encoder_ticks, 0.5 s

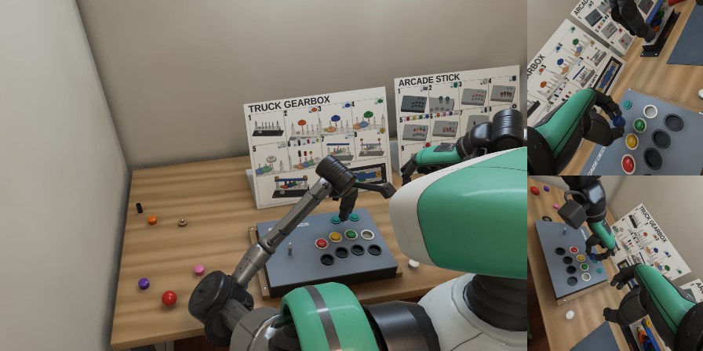R joints 95 70 -69 131 -94 71 -155, 421 -146 205, 0 0 -100, 80 61 0, 45, tips 15 17 124, 24 76 126, 6 77 125, -10 40 66, -21 39 60. L joints 57 25 -47 115 41 -91 29, 481 3 113, 0 0 -100, -84 54 0, 17, tips 15 -30 124, 24 -62 125, 6 -63 125, -10 -42 56, -22 -42 51. Torso joints 239. Base. Camera -159 308 789, 77 -13 -63, -18 -98 -2
3125,2847,1267,3536,983,2855,287,45,15,17,124,24,76,126,6,77,125,-10,40,66,-21,39,60,2694,2331,1513,3358,2517,1015,2375,17,15,-30,124,24,-62,125,6,-63,125,-10,-42,56,-22,-42,51,239,0,0,2048

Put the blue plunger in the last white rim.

3126,2847,1268,3536,985,2856,287,45,15,17,125,24,76,126,6,77,125,-10,40,65,-21,39,60,2675,2261,1426,3368,2417,1004,2476,2,16,-41,121,23,-57,123,6,-57,123,-11,-42,57,-22,-42,51,238,0,0,2048
